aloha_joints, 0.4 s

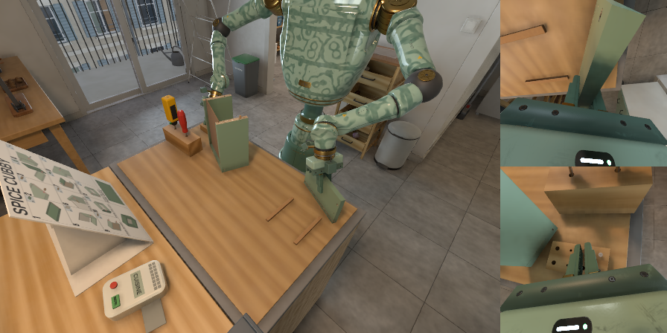R joints 32 65 -76 101 5 -29 -95, 442 -338 60, 68 16 -71, 23 -97 -1, 6. L joints 65 40 -93 83 78 -88 137, 497 302 84, 16 27 -95, -85 53 0, 16. Torso joints 442. Base. Camera 1082 458 704, -56 -46 -68, -63 77 -1
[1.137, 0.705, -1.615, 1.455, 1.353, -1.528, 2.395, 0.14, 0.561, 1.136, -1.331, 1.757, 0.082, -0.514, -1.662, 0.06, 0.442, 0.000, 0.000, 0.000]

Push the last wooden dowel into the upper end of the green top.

[1.140, 0.707, -1.614, 1.459, 1.356, -1.532, 2.398, 0.00, 0.564, 1.138, -1.332, 1.760, 0.085, -0.515, -1.664, 0.00, 0.442, 0.000, 0.000, 0.000]
